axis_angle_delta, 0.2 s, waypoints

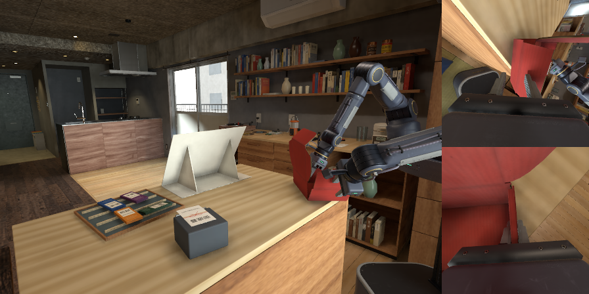R 557 -65 823, 49 0 -87, 1 -100 0, 9. L 537 240 888, 1 -76 -65, 1 -65 76, 40. Base. Camera 905 1087 1206, 5 -98 -19, -100 -4 -2

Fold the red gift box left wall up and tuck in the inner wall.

right position: 0.0 0.1 -0.1; rotation: 0.34 -0.93 -0.16 0.9; gripper: 0.2
left position: 0.0 -4.1 0.5; rotation: -1.00 0.00 0.00 0.2; gripper: 4.0
base: 0.0 0.0 0.0
